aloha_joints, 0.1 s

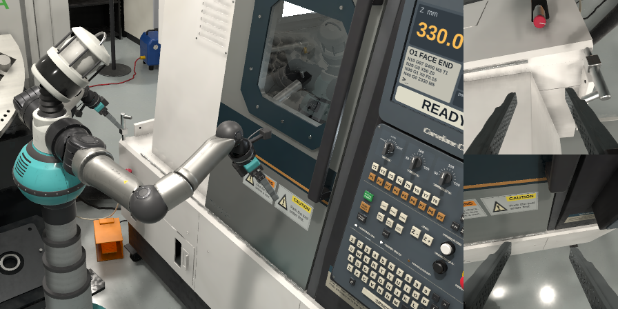R joints 75 90 -52 102 -100 81 25, 418 -478 1161, 55 -15 -82, -25 -97 1, 80. L joints 20 45 20 63 56 -71 -41, 474 528 903, 62 -8 -78, 12 99 -1, 66. Torso joints 292. Camera -463 -1318 1965, 57 65 -50, 78 -62 8
[0.351, 0.779, 0.342, 1.108, 0.980, -1.246, -0.714, 0.82, 1.306, 1.577, -0.911, 1.778, -1.754, 1.412, 0.439, 1.00, 0.292]

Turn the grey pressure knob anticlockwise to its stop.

[0.352, 0.783, 0.341, 1.113, 0.982, -1.251, -0.708, 0.82, 1.329, 1.572, -0.922, 1.774, -1.755, 1.425, 0.436, 1.00, 0.268]
